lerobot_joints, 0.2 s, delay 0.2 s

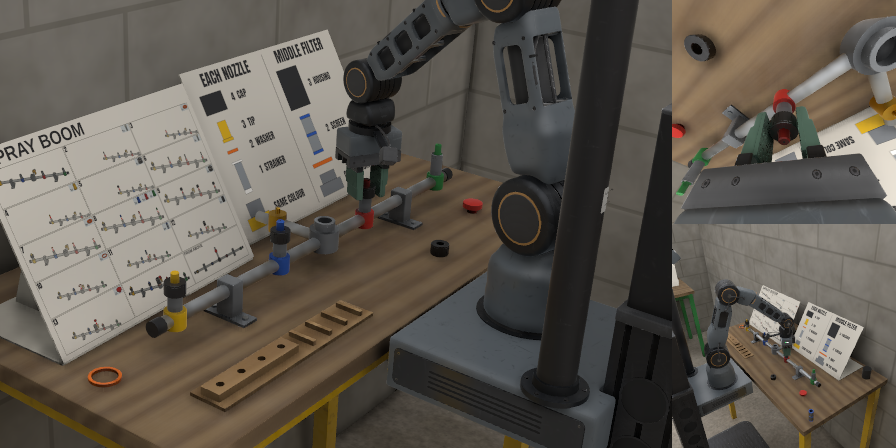R joints 13 11 122 0 47 -165, 415 -81 98, -1 0 -100, 46 89 -1, 31. Torso joints 465. Base. Camera -529 1365 798, 52 -75 -41, -81 -59 5
{"j1.pos": 12.6, "j2.pos": 11.0, "j3.pos": 122.1, "j4.pos": -0.3, "j5.pos": 47.4, "j6.pos": -164.9, "grip.pos": 33, "t1.pos": 465.4, "forward.pos": 0.0, "left.pos": 0.0, "turn_left.pos": 0.0}

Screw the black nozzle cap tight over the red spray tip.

{"j1.pos": 12.6, "j2.pos": 11.1, "j3.pos": 122.1, "j4.pos": -0.3, "j5.pos": 47.5, "j6.pos": -158.9, "grip.pos": 0, "t1.pos": 465.4, "forward.pos": 0.1, "left.pos": 0.0, "turn_left.pos": 0.0}
